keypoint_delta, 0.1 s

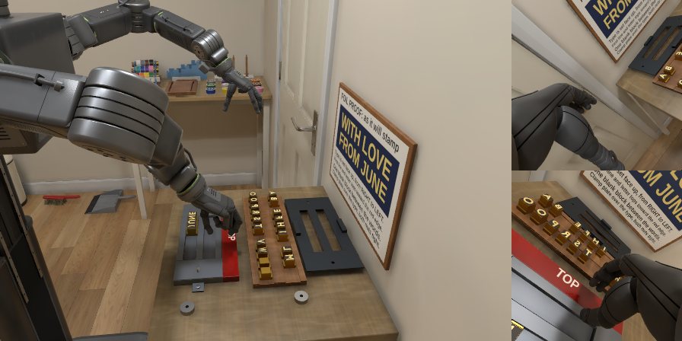R -79 496 653, 0 100 0, 100 0 7, 32, tips 12 17 105, 20 61 105, 6 62 106, -8 33 55, -18 33 50. L -41 342 1031, 0 100 0, -99 0 16, 81, tips 13 10 103, 18 -89 104, 3 -90 105, -11 -90 102, -24 -88 86. Base. Camera 555, 0 47 88, 100 0 0

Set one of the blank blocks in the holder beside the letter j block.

R551501461501499500501499500t500500500i500501500m500500500r500500500l500499500 L500500500500500500500500500 B500500500
